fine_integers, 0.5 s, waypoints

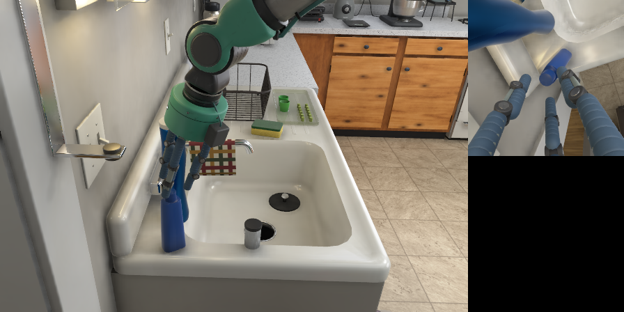R 351 813 170, 12 30 -95, 29 -92 -26, 47. Camera -322 686 603, 88 1 -48, 2 -100 2
35093,81269,16999,-28156,-3899,-2339,4684

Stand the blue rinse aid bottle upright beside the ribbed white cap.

35368,81998,14541,-28160,-3893,-2344,4690
